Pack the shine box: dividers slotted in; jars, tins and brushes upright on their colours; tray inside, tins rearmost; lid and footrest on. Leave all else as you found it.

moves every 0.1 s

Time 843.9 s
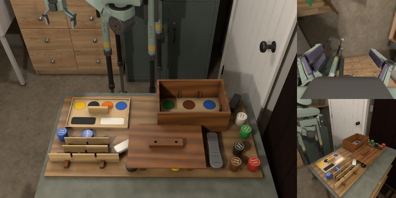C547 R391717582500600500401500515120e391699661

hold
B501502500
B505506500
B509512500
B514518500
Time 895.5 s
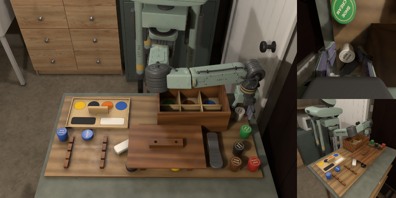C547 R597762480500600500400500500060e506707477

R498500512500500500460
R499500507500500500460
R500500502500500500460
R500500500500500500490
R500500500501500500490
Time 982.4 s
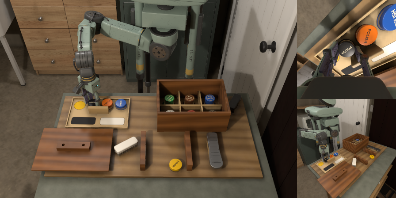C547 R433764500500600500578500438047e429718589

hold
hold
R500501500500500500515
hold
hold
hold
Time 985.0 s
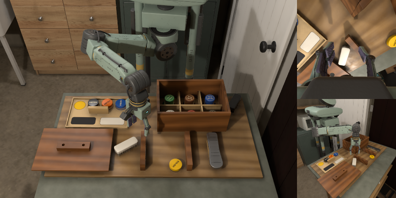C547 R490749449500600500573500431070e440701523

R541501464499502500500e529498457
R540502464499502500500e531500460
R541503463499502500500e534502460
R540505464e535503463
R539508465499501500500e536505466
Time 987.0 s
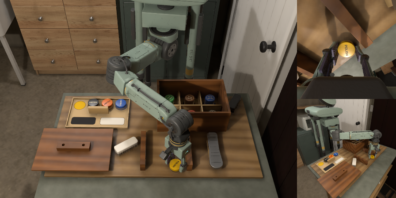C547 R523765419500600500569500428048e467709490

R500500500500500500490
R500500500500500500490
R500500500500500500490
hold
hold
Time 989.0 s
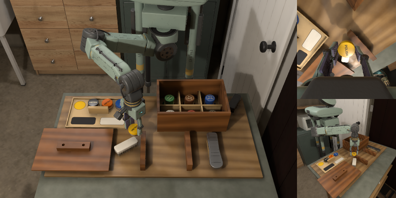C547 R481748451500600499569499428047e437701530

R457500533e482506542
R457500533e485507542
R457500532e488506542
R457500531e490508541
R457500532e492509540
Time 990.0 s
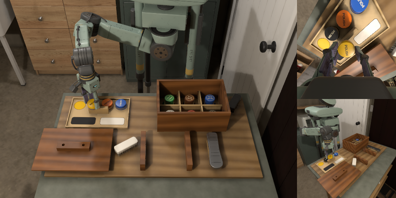C547 R435749487501600500569499428047e428709575

R459503531e506498531
R464505527e504504525
R472506521e503505518
R482508513e501506511
R492509506
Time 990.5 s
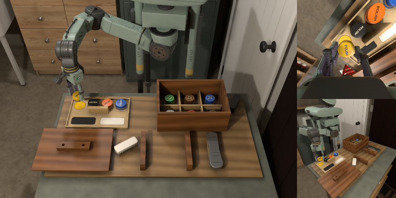C547 R418752500501600499569499428047e430710587

hold
R500502500
hold
hold
hold
R500506500
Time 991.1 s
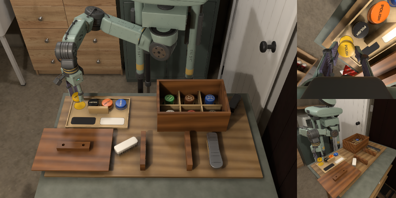C547 R417753500500600500569500428047e430711588

R500514500
R500521500
R500523500e499508502
R500518500e499507501
R500511500e499506501
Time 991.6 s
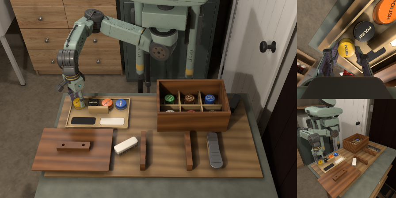C547 R417763500500600500569500428047e429716588

R500505500e500502502
hold
hold
R500500500500500500514
hold
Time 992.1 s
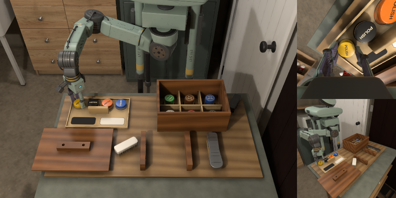C547 R417764500500600500569500428048e429716589

hold
hold
hold
hold
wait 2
R500493500
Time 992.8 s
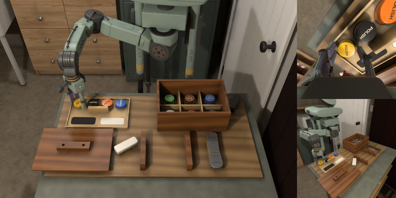C547 R417764500500600500569500428062e429716589

R501485499
R506476494
R512472488500501500494
R522477477500503500500e499482477
R531486468501503500500e498483470
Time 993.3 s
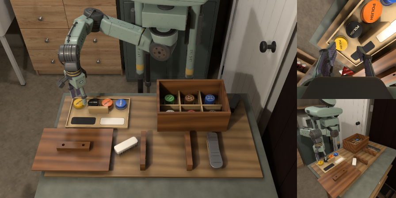C547 R422753495500600499568500427057e429710583

R535494464501503500500e498487465
R536498463500504500500e498492464
R536500463499504500500e500492463
R536500463499503500500e501493462
R537500463500503499500e503493459
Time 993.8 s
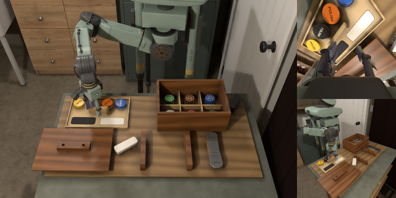C547 R441751475500600500563500422056e428705563

R536500463500504499500e505494458
R536500463499504500500e508493459
R536500463499503500500e510494458
R535500464499503500500e512495459
R536500463499504500500e515496458
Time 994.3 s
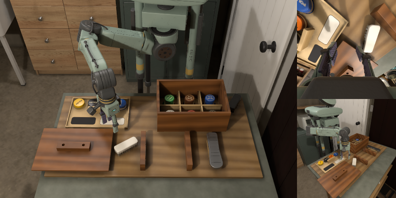C547 R461751454500600500558500418056e433701540

R533501466500503500500e516497461
R529504470500503500500e514501466
R520510479e509504477
R510515490e503506489
R504512496
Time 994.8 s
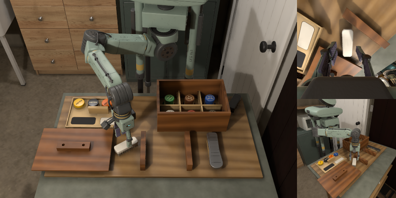C547 R474755441500600501554501416056e439702524

R501507499
hold
hold
hold
R500504500
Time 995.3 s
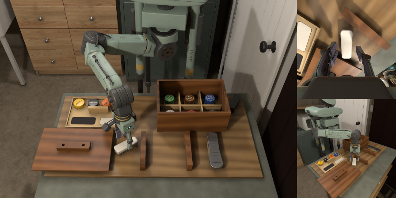C547 R474757441500600500554500416056e439703524

R500509500
R500514500
R500517500500500500460
R500514500500500500460
R500510500500500500460e499501501
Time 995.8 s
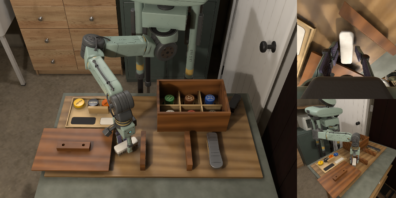C547 R474764441500600500554500416046e438706523

R500505501500500500460
R500501500499500500460
R500499500500500500464
hold
R500500500500500500500
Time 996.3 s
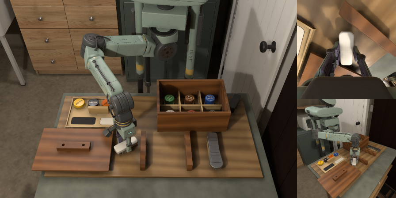C547 R474765441500600500554500416035e438706523

hold
hold
hold
R501492500
R500483501
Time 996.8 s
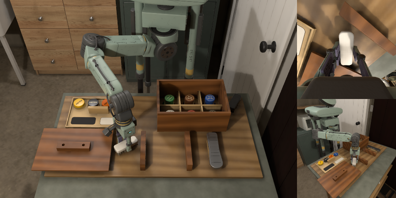C547 R474763441500600500554500416034e438706524

R497472505500502500500
R493467512500506500500e501482513
R489472523500511500500e494489523
R484480533500516500500e486502531
R480489537501518499500e485502537
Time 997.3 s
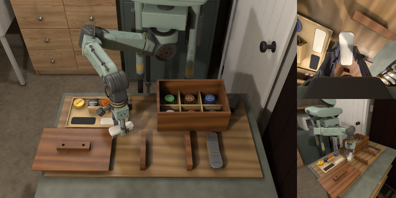C547 R468749452500600499538499407034e435701533

R479494539501519499500e489496541
R480497541501519500500e491495544
R480500540501519500500e493497543
R482503535501517500500e495498539
R485507529501514500500e497500533
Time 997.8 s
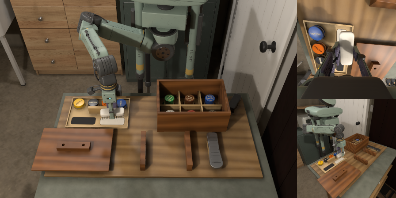C547 R458749472500600500505500400034e431700556

R491510519501509500500
R496511509500504500500
R498508502
hold
hold
hold
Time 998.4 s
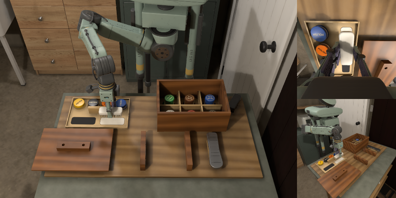C547 R456753476500600500499500400034e430701562

R500507500500501500500
R500515500
R500521500e497507500
R500523500e497508500
R500518500500501500500e498506500
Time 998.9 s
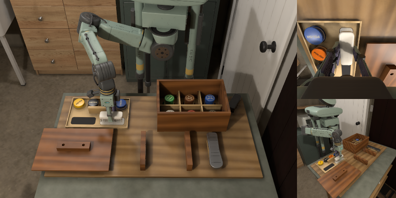C547 R456761476500600500498500400034e428704562

R500511500
R500505500500500500500
hold
hold
R500501500500500500510
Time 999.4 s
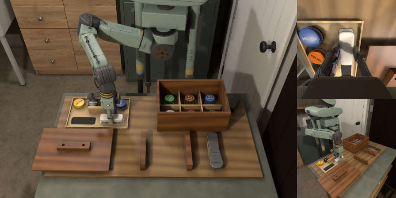C547 R456764476500600500498500400034e428706562

R500501500500500500506
hold
hold
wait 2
R500492500
R500482500
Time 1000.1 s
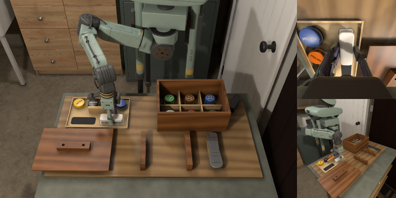C547 R456763476500600500498500400041e428705562

R502469500
R504461501500499500515e507481500
R513459503500497500500e509478499
R522463505500495500500e508482497
R533469507501493500500e503493490
